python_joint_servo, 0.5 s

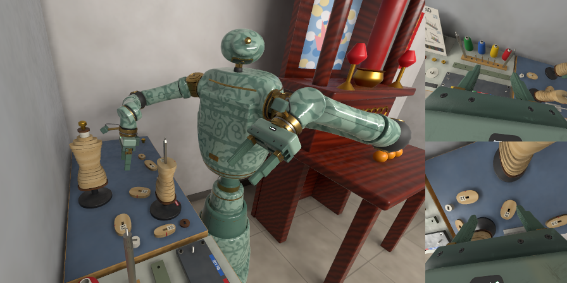R joints 68 44 -71 109 102 -113 116, 467 -204 1005, 16 -2 -99, -31 -95 -3, 86. L joints 84 91 -60 130 100 -70 48, 452 351 1238, 73 -21 -65, -26 -96 1, 67. Torso joints 404. Base. Camera 806 567 1485, -68 -60 -42, -69 72 8
right.servo_j([1.195, 0.768, -1.240, 1.905, 1.772, -1.977, 2.027])
right.gripper.move(0.086)
left.servo_j([1.459, 1.583, -1.053, 2.268, 1.741, -1.220, 0.845])
left.gripper.move(0.067)
torso.move(0.404)
base.move(0.000, 0.000, 0.000)

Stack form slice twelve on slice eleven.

right.servo_j([1.083, 0.775, -1.277, 1.859, 1.700, -1.902, 2.328])
left.servo_j([1.459, 1.583, -1.052, 2.268, 1.742, -1.222, 0.847])
